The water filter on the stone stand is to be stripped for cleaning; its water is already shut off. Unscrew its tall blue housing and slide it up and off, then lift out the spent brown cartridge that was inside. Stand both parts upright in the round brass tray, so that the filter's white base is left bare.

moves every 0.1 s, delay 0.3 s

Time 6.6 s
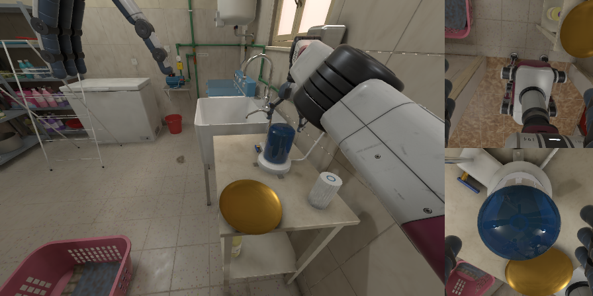C535 R563559388500600502573501431116t500432645i523566647m500566647r477566647e545512310 L458504322500600500600500508126t500576645i523426647m500426647r477426647e409474267

R500526500499500500500t500504500i500497500m500497500r500497500
R499524499t500503500i500496500m500496500r500496500
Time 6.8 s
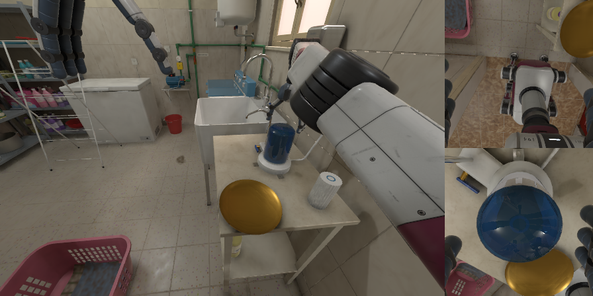C535 R563560388500600502573501431116t500432645i523566647m500566647r477566647e544513310 L458503322500600500600500508126t500576645i523426647m500426647r477426647e409474267

R500519499t500501499
R500510499t500507501i500496501m500496501r500496501
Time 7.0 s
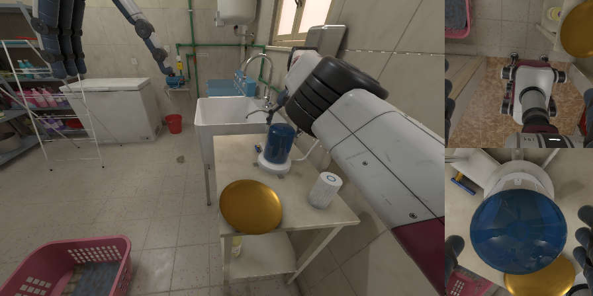C535 R563567387500600501573500431110t500436646i523564647m500564647r477564647e542515311 L458504322500600500600500508126t500576645i523426647m500426647r477426647e409474267

R500503500t500500499i500499500m500499500r500499500
Rt500506501i500496500m500496500r500496500
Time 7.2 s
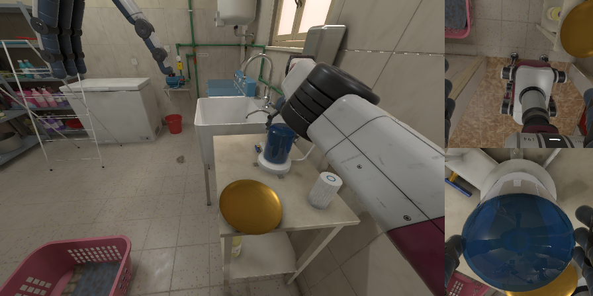C535 R563572387500600500573500431106t500438646i523561647m500561647r477561647e541517311 L458503322500600500600500508126t500576645i523426647m500426647r477426647e409474267

Rt500515502i500492501m500492501r500492501
Rt500525501i500488501m500488501r500488501
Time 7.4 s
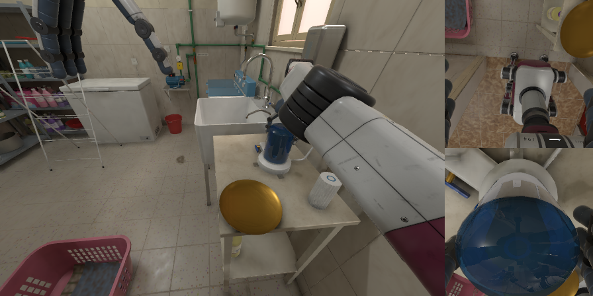C535 R563573387500600500573500431102t500439646i523559647m500559647r477559647e540517311 L458503322500600500600500508126t500576645i523426647m500426647r477426647e409474267

Rt500531500i500487501m500485501r500487501
Rm500483501
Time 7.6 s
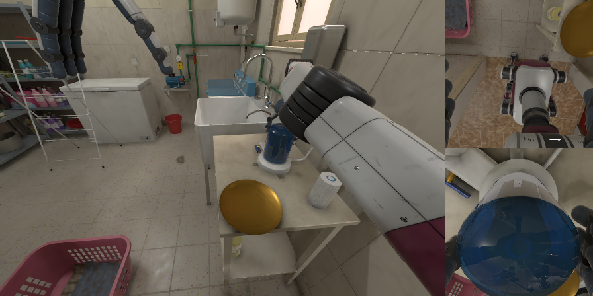C535 R563573387500600500573500431100t500440646i523557647m500558647r477557647e540518311 L458503322500600500600500508126t500576645i523426647m500426647r477426647e409474267

Rt500532497i500485499m500479500r500486499
hold
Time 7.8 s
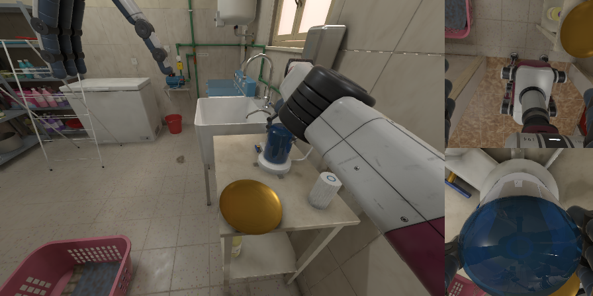C535 R563573387500600500573500431097t500442646i523553648m500558647r477553648e540518311 L458504322500600500600500508126t500576645i523426647m500426647r477426647e409474267

hold
R501500499500490500500i500486500r500487500
R500500500500479500500
R500499500500468500500
R500499499500459500500
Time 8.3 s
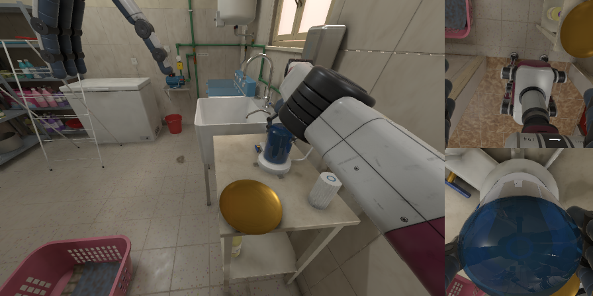C535 R563573387500600500573500432096t500443645i523553647m500557647r477552647e540518311 L458504322500600500600500508126t500576645i523426647m500426647r477426647e409474267

R500499499500452500500e500498501
R501499499500447500500
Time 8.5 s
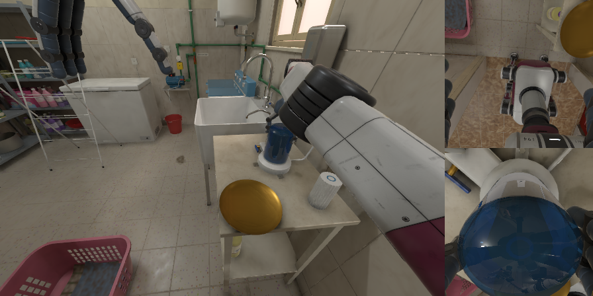C535 R563573387500600500579500439096t500443645i523553647m500557647r477552647e540517311 L458503322500600500600500508126t500576645i523426647m500426647r477426647e409474267

R501499499500446500500
R502499499500446500500
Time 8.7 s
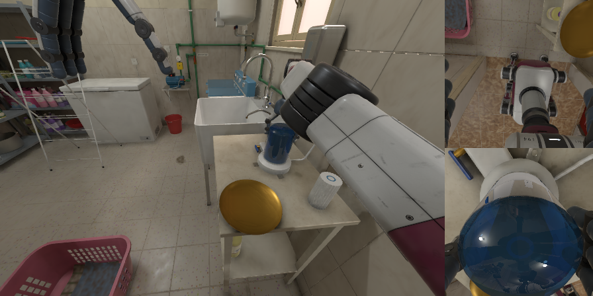C535 R563573387500600500595500469096t500443645i523553647m500557647r477552647e541516311 L458503322500600500600500508126t500576645i523426647m500426647r477426647e409474267

R502499499500446500500e501497500
R502499499500446500500
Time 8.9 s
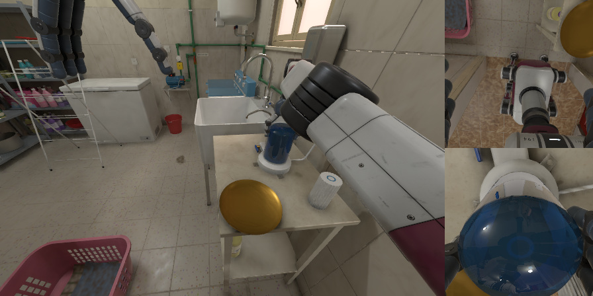C535 R562573387500600500600500497096t500443645i523553647m500557647r477552647e540516311 L458504322500600500600500508126t500576645i523426647m500426647r477426647e409474267

R503499500500446500500
R503499500500446500500
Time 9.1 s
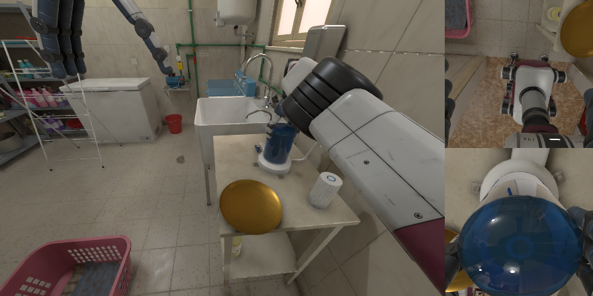C535 R562573387500600500593500537096t500443645i523553647m500557647r477552647e541515310 L458503322500600500600500508126t500576645i523426647m500426647r477426647e409474267

R503499500500447500500e503498500
R503499501500447500500
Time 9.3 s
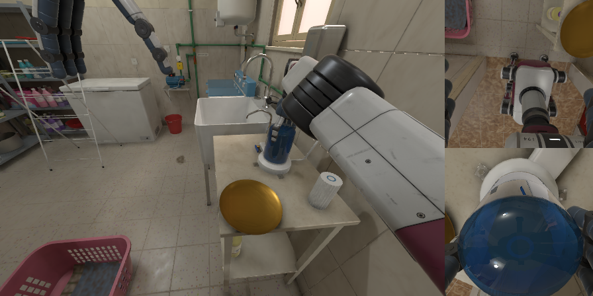C535 R562573387500600500564500577096t500443645i523553647m500557647r477552647e541514310 L458503322500600500600500508126t500576645i523426647m500426647r477426647e409474267

R503499501500446500500
R503499502500446500500
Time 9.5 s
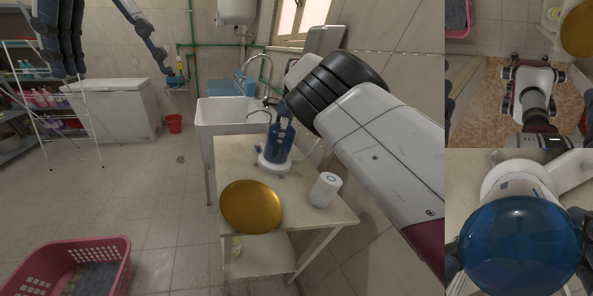C535 R563573387500600500528500596096t500443645i523553647m500557647r477552647e542513310 L458503322500600500600500508126t500576645i523426647m500426647r477426647e409474267

R503499502500447500500
R503499502500447499500e505499501
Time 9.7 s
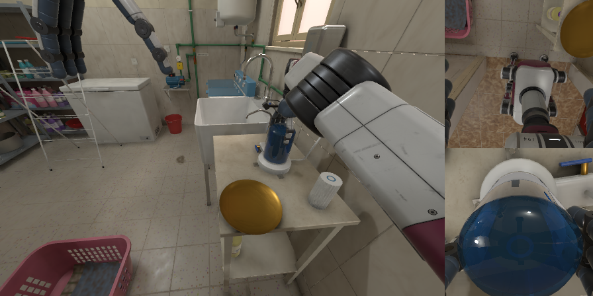C535 R563573387500600500489500599096t500443645i523553647m500557647r477552647e542513310 L458503322500600500600500508126t500576645i523426647m500426647r477426647e409474267

R502499503500446499500
R502499503500446500500
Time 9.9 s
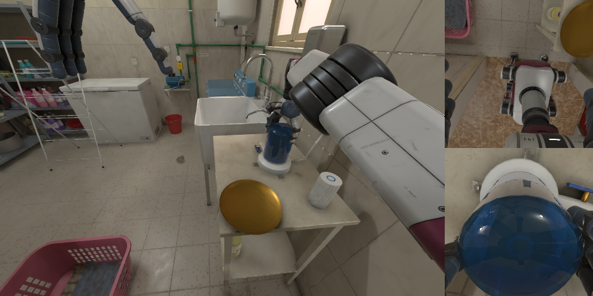C535 R563573387499600500459500591096t500443645i523553647m500557647r477552647e543512310 L458503322500600500600500508126t500576645i523426647m500426647r477426647e409474267

R502499503500447500500
R501499503501447500500e503498500
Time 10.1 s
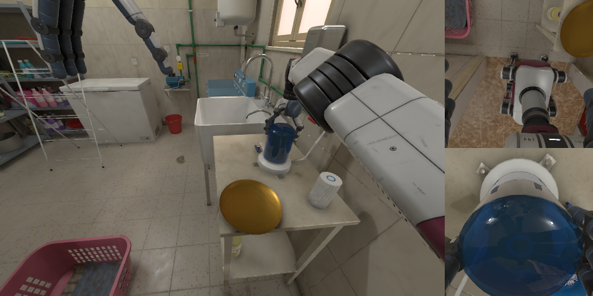C535 R563573387499600500427500569096t500443645i523553647m500557647r477552647e544511310 L458504322500600500600500508126t500576645i523426647m500426647r477426647e409474267

R500499503501446500500
R500499503500446499500
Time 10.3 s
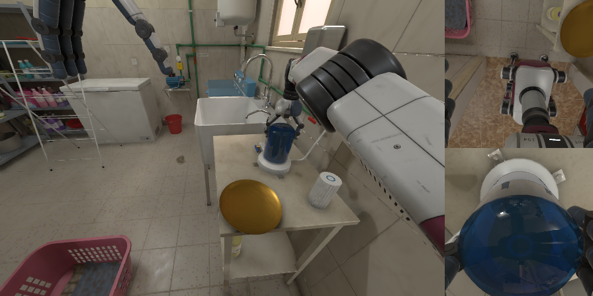C535 R563573387499600500403500525096t500444645i523553647m500558647r477552647e546511310 L458504322500600500600500508126t500576645i523426647m500426647r477426647e409474267

R500498503500446500500
R499497502501449500500
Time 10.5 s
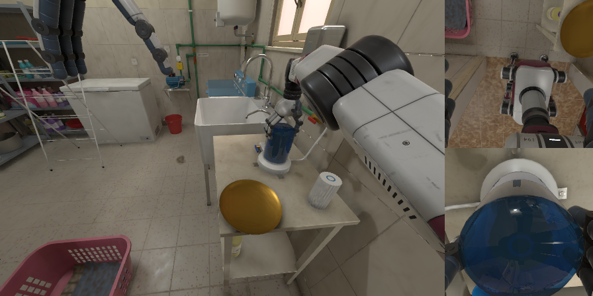C535 R563573387499600500401499485096t500444645i523554647m500558647r477553647e546510310 L458504322500600500600500508126t500576645i523426647m500426647r477426647e409474267

R499497502501461500500t500530498i500483500m500477500r500485500
R499497501500475500500
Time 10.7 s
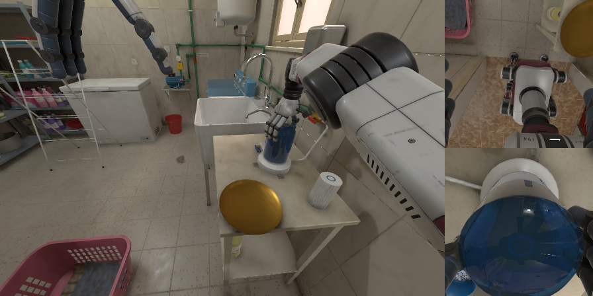C535 R563573387500600500410500456096t500444645i523554647m500558647r477553647e547509310 L458503322500600500600500508126t500576645i523426647m500426647r477426647e409474267

R500498500500482500500e507496500
R500498500500487500500e511493498
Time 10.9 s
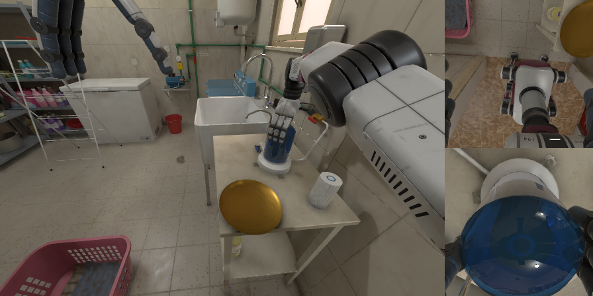C535 R563572387500600500441500419096t500444645i523554647m500558647r477553647e548508310 L458503322500600500600500508126t500576645i523426647m500426647r477426647e409474267

R500498500500493500500
hold
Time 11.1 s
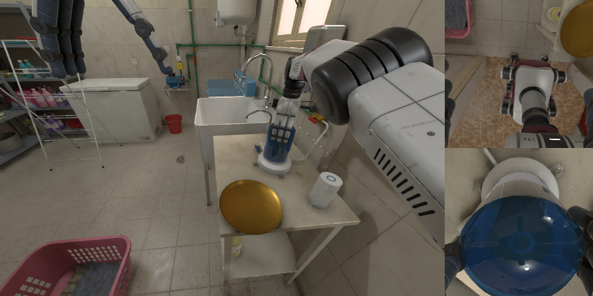C535 R563572388500600500459500409096t500444645i523554647m500558646r477553647e550508310 L458503322500600500600500508126t500576645i523426647m500426647r477426647e409474267

hold
R500492500
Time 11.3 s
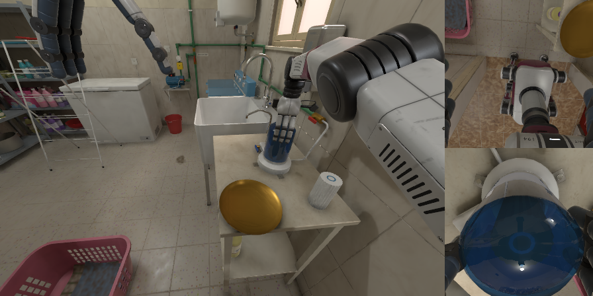C535 R563572388500600500469500405096t500444645i523554647m500558646r477553647e552507309 L458503322500600500600500508126t500576645i523426647m500426647r477426647e409474267

R500482499
R500470498502500500500
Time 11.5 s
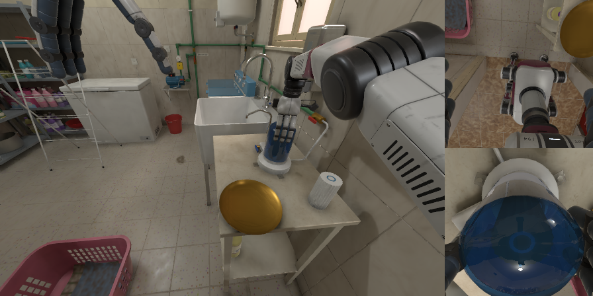C535 R563571388500600500471500404096t500444645i523554647m500558646r477553647e552506309 L458503322500600500600500508126t500576645i523426647m500426647r477426647e409474267

R500460496503500500500
R499450495504500500500
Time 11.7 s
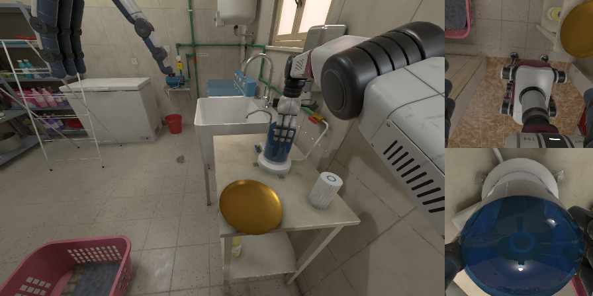C535 R563570388500600500471500404096t500444645i523554647m500558646r477553647e553506309 L458503322500600500600500508126t500576645i523426647m500426647r477426647e409474267

R499446495505500500500
R499447494504500500500
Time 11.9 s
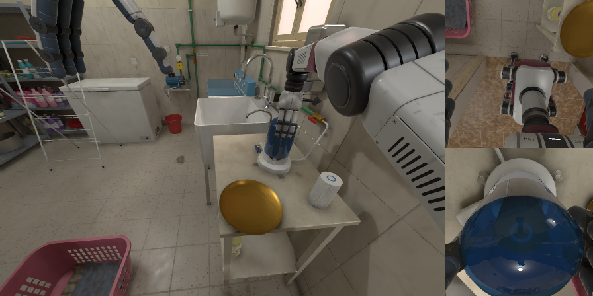C535 R563566387500600500471500404096t500444645i523553647m500558646r477553647e553503308 L458503322500600500600500508126t500576645i523426647m500426647r477426647e409474267

R498452492504500500500
R494464490502500500500
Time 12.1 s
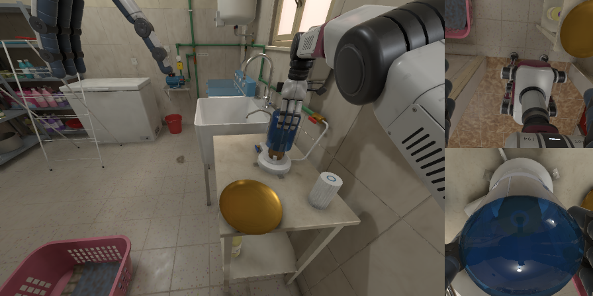C535 R563554387500600504471504405096t500444645i523553647m500558646r477553647e553498305 L458503322500600500600500508126t500576645i523426647m500426647r477426647e409474267

R487477486499500500500
R480493481496500500500
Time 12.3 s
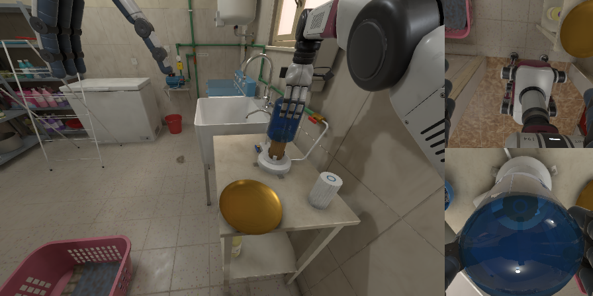C535 R563542385500600507471507405096t500444645i523553647m500558646r477553647e554493303 L458503322500600500600500508126t500576645i523426647m500426647r477426647e409474267

R474506476494500501500
R470513470495501501500e480478477
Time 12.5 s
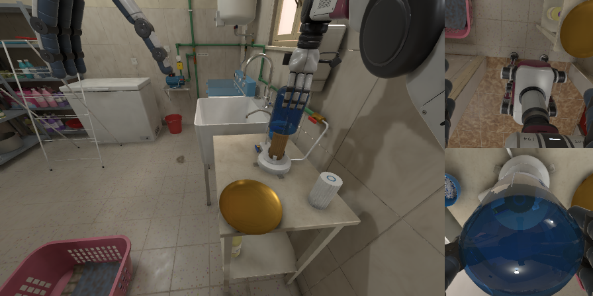C535 R562535384500600509471509405096t500444645i523553647m500558646r477553647e553489300 L458503322500600500600500508126t500576645i523426647m500426647r477426647e409474267

R467517466496501500500e484474471
R466518462497500499500e491473470
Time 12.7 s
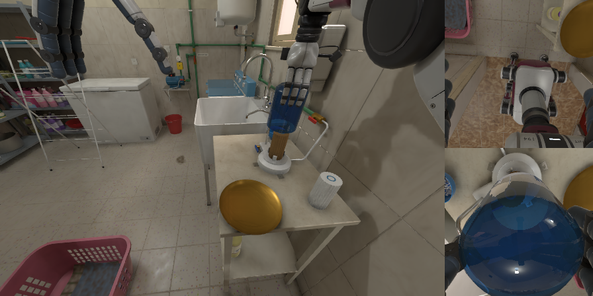C535 R558532379500600507471507405096t500444645i523553647m500558646r477553647e550486297 L458503322500600500600500508126t500576645i523426647m500426647r477426647e409474267

R465518461e498474470
R466518462e503477471
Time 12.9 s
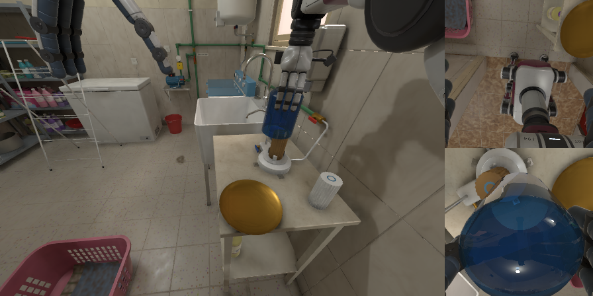C535 R551535373499600503470503405096t500444645i523553647m500558646r477553647e545482292 L458503322500600500600500508126t500576645i523426647m500426647r477426647e409474267

R468519463498500500500e512482478
R474517469e535488492
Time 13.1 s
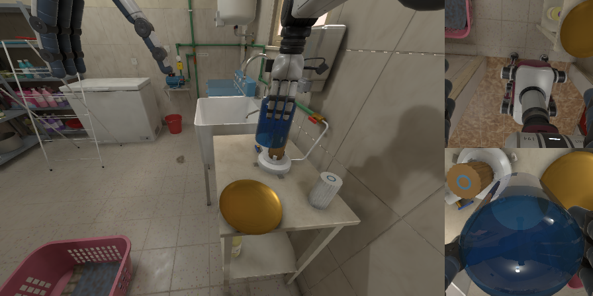C535 R545538367500600501470501405096t500444645i523553647m500558646r477553647e543476285 L458503322500600500600500508126t500576645i523426647m500426647r477426647e409474267

R479514476499499501500e540493499
R483513480e529498501
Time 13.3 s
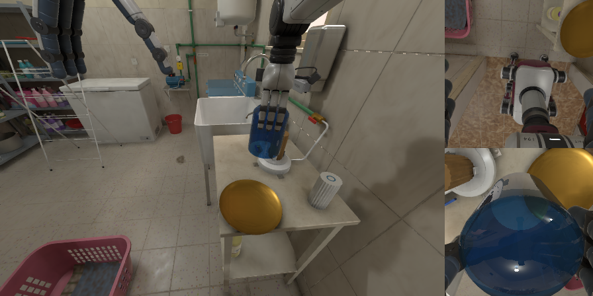C535 R536544357501600501470501405096t500444645i523553647m500558646r477553647e543471279 L458503322500600500600500508126t500576645i523426647m500426647r477426647e409474267

R481519479500500501500e514500501
R479526478e502500500
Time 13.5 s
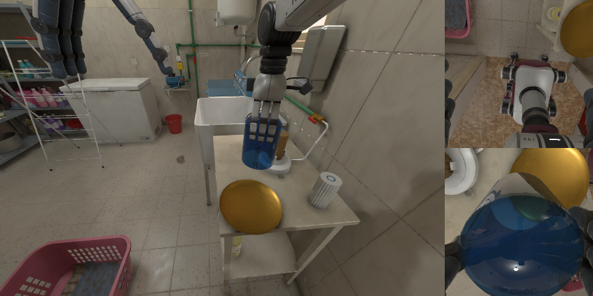C535 R530548350501600500470500405096t500444645i523553647m500558646r477553647e549468277 L458504322500600500600500508126t500576645i523426647m500426647r477426647e409474267

R482532479e494501501
R486536482
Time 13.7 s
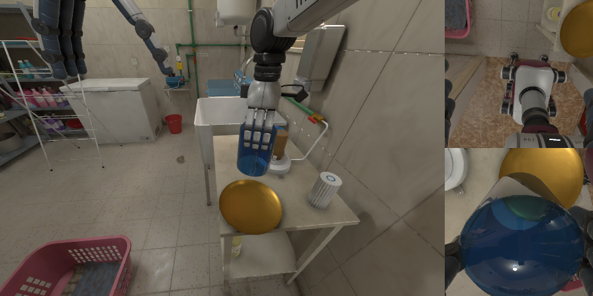C535 R526551346500600500471500404096t500444645i523553647m500558646r477553647e555467276 L458504322500600500600500508126t500576645i523426647m500426647r477426647e408474267

R490538487
R493539491
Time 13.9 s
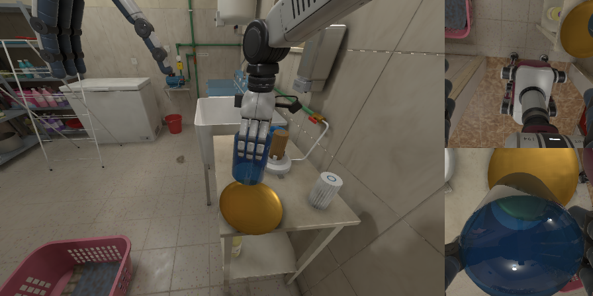C535 R523555342500600500470500405096t500444645i523553647m500558646r477553647e556467276 L458503322500600500600500508126t500576645i523426647m500426647r477426647e409474267

R496532495
R498523498
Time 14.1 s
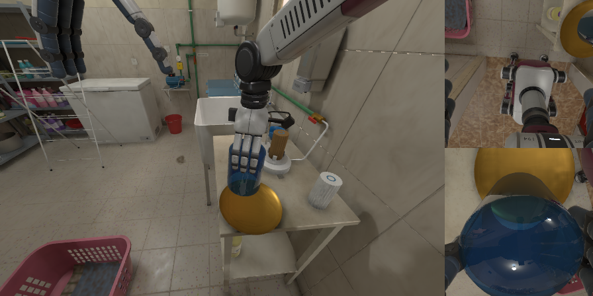C535 R519562338500600500470500405096t500444645i523553647m500558646r477553647e554468277 L458503322500600500600500508126t500576645i523426647m500426647r477426647e409474267

R500513499
hold
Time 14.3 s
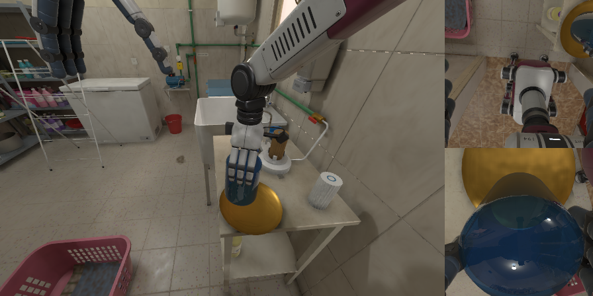C535 R517573335500600500470500405096t500444645i523553647m500558646r477553647e552469279 L458503322500600500600500508126t500576645i523426647m500426647r477426647e409474267

hold
hold
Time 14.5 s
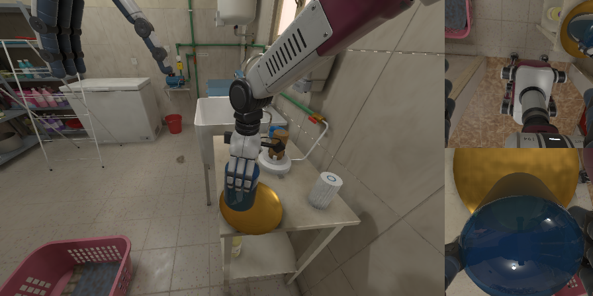C535 R516578334500600500470500405096t500444645i523553647m500558646r477553647e550471281 L458503322500600500600500508126t500576645i523426647m500426647r477426647e409474267

R500503500
R500508500
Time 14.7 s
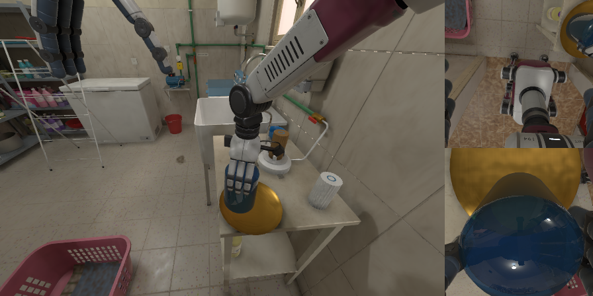C535 R516580334500600500470500405096t500444645i523553647m500558646r477553647e550472282 L458503322500600500600500508126t500576645i523426647m500426647r477426647e409474267

R500509500
R500507500
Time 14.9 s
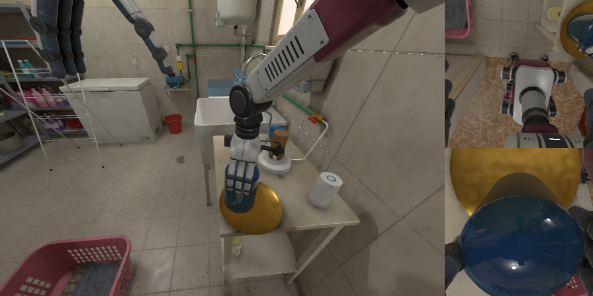C535 R516580334500600500470500405096t500444645i523553647m500558646r477553647e550472282 L458503322500600500600500508126t500576645i523426647m500426647r477426647e409474267

R500505500
R500504500
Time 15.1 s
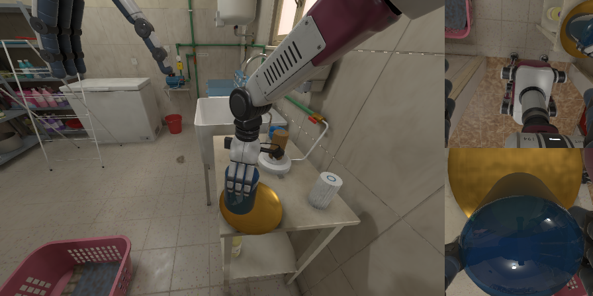C535 R516582334500600500470500405096t500444645i523553647m500558646r477553647e550472283 L458503322500600500600500508126t500576645i523426647m500426647r477426647e409474267

hold
hold
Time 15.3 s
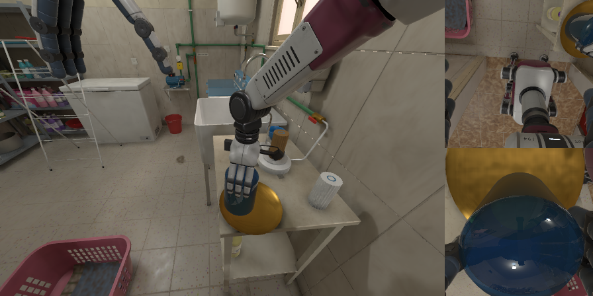C535 R516583334500600500470500405096t500444645i523553647m500558646r477553647e550473284 L458503322500600500600500508126t500576645i523426647m500426647r477426647e409474267

Rt500523500i500488501m500483501r500489501
Rt500508501i500496501m500494501r500496501
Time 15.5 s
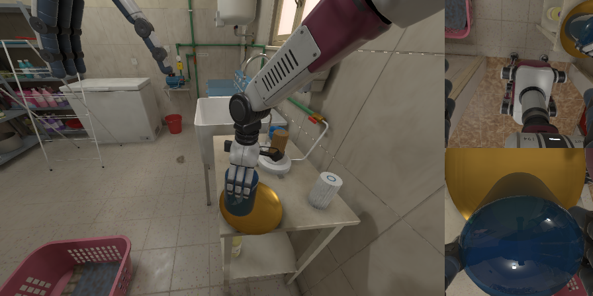C535 R516584334500600500470500405096t500444645i523553647m500558646r477553647e549473284 L458503322500600500600500508126t500576645i523426647m500426647r477426647e409474267

R500499500t500499500i500501500m500501500r500501500
Rt500498500i500502500m500502500r500502500
R500498500t500497500i500503500m500503500r500503500
Rt500496500i500504500m500504500r500504500
R500498500t500492500i500507500m500506500r500508500
R500498500t500494500m500502500
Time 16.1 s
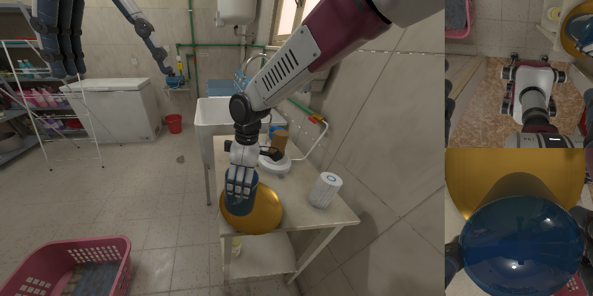C535 R516584334500600500470500405100t500442645i523555647m500560646r477554647e549473284 L458503322500600500600500508126t500576645i523426647m500426647r477426647e409474267

R500494500t500497500
R500487500r500502499
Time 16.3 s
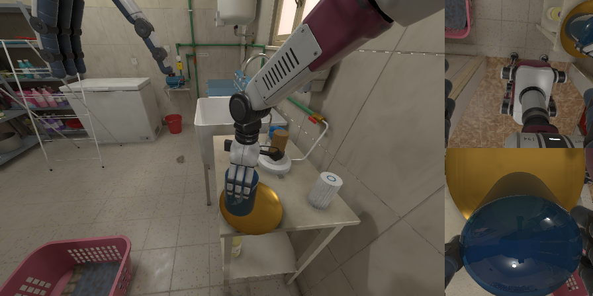C535 R516583334500600500470500405104t500440645i523557647m500562646r477556647e550473284 L458503322500600500600500508126t500576645i523426647m500426647r477426647e409474267

R500474500500501500500m500499500e503490487
R501464500500502500500e504487483
